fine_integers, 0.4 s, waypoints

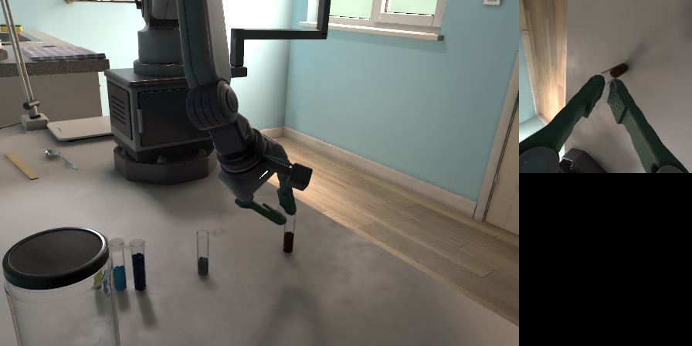R 440 -13 82, -7 59 -81, -5 -81 -59, 5. Camera 868 -379 371, -74 55 -38, 58 81 4
43997,-1335,8179,-25113,388,1130,454

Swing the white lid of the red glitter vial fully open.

43902,-1362,7978,-25119,375,1159,1997
